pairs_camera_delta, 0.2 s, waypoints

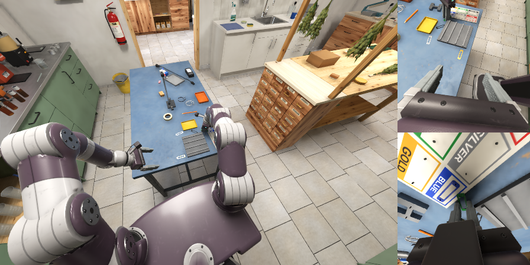R 38 -25 1051, -20 47 86, -26 82 -51, 16. L -247 141 721, 58 15 80, 45 76 -46, 94. Camera 845, 0 -60 -80

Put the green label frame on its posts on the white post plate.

R: position x=+0 y=-6 z=-8 rotation rx=+0.2 ry=+0.0 rz=+0.0 grip=-4 | L: position x=+0 y=+0 z=+0 rotation rx=+0.1 ry=+0.0 rz=+0.0
